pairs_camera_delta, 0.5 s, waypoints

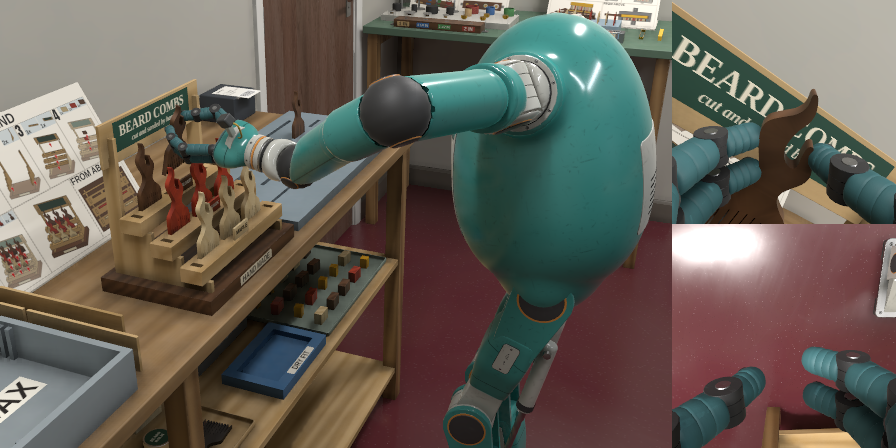R 517 178 2168, -1 89 45, -39 41 -82, 21, tips 0 -20 146, 12 18 146, -12 18 146. L -267 -169 1431, -88 -32 35, 45 -79 41, 26, tips 0 22 145, 12 -20 146, -12 -20 147. Base. Camera 1586, -1 -90 -43

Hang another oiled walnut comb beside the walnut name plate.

R: position x=-1 y=+0 z=+0 grip=+1 thumb thumb_x=+0 thumb_y=+0 thumb_z=+0 index index_x=+0 index_y=+0 index_z=+0 middle middle_x=+0 middle_y=+0 middle_z=+0 | L: position x=+0 y=+23 z=+8 rotation rx=+0.1 ry=-0.4 rz=+0.2 grip=-15 thumb thumb_x=+0 thumb_y=-9 thumb_z=-3 index index_x=+0 index_y=+6 index_z=-2 middle middle_x=+0 middle_y=+8 middle_z=-2
